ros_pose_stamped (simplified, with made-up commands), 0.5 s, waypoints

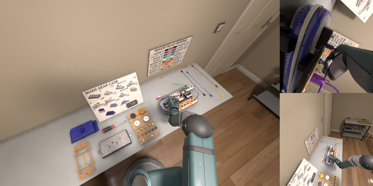R 318 646 118, 80 52 -29, -52 85 7, 0, tips 17 42 107, 19 51 108, 7 45 62. Base. Head 82 58. Camera -53 235 932, 7 53 -85, 99 -14 0
pose: {position: {x: 0.3177, y: 0.6465, z: 0.1180}, orientation: {x: -0.198, y: 0.777, z: 0.192, w: 0.565}}
gripper: {position: 0.0000}
thumb: {thumb_x: 0.0171, thumb_y: 0.0417, thumb_z: 0.1070}
index: {index_x: 0.0192, index_y: 0.0512, index_z: 0.1077}
middle: {middle_x: 0.0067, middle_y: 0.0452, middle_z: 0.0621}
base: {forward: 0.0000, left: 0.0000, turn_left: 0.000}
head: {pan: 1.432, tilt: 1.014}

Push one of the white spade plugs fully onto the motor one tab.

pose: {position: {x: 0.3175, y: 0.6458, z: 0.1207}, orientation: {x: -0.203, y: 0.780, z: 0.185, w: 0.562}}
thumb: {thumb_x: 0.0222, thumb_y: 0.0678, thumb_z: 0.0847}
index: {index_x: 0.0252, index_y: 0.0275, index_z: 0.0864}
middle: {middle_x: 0.0067, middle_y: 0.0452, middle_z: 0.0623}
